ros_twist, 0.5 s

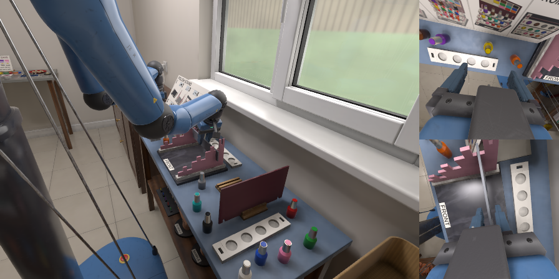R 492 131 99, 0 41 -91, 100 0 0, 28. L 379 426 132, 0 0 -100, 0 -100 0, 94. Base. Camera 112 -607 535, 43 78 -46, 88 -47 3

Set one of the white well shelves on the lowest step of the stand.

right_twist: {linear: {x: -0.012, y: -0.063, z: 0.133}, angular: {x: 0.00, y: 0.00, z: 0.00}}
right_gripper: {position: 0.028}
left_twist: {linear: {x: -0.013, y: 0.032, z: -0.024}, angular: {x: 0.00, y: 0.00, z: -0.56}}
left_gripper: {position: 0.064}
cmd_vel: {linear: {x: 0.000, y: 0.000}, angular: {z: 0.000}}
